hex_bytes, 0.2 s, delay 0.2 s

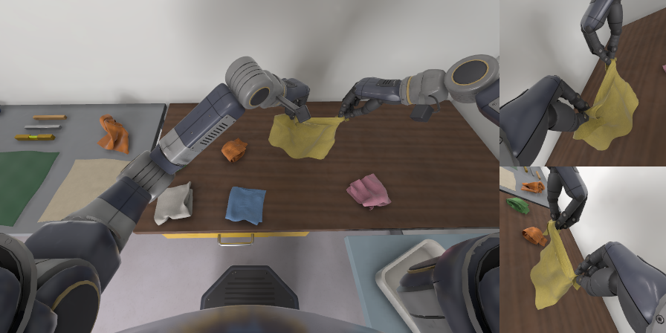R 271 400 424, -19 97 17, -74 -25 63, 0, tips 15 48 123, 23 59 127, 5 45 122, -13 47 122, -28 49 109. L 124 401 424, 18 97 17, -69 25 -68, 0, tips 11 -43 124, 22 -49 125, 9 -54 127, -13 -47 122, -28 -49 109. Base. Head 0 57. Camera 1469, 0 84 54, 100 0 0

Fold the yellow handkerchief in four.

79D84B83C80F7B37EBFFF8008008008008008008008008008008008008008008007A87AC8407FB7AF813FFF800800800800800800800800800800800800800800800800800800800800
